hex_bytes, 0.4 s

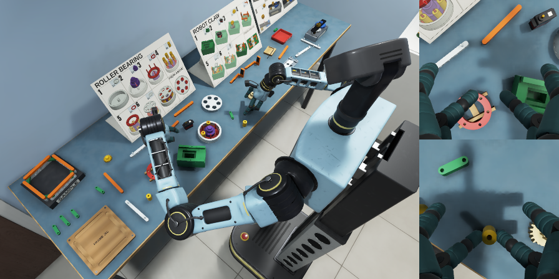R 190 993 844, -39 92 4, 11 0 99, 88, tips 19 -58 132, 19 46 132, -19 15 130, -19 -15 129. L -191 898 592, -6 91 41, 99 0 15, 112, tips 19 66 131, 19 -66 131, -19 -21 131, -19 21 131. Base. Camera 1030, 0 84 54, 100 0 0

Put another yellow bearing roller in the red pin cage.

8008008008008008001388007D07F180083F802800800800800800800800800800800800800000800800800800800800800800800800800800800800800
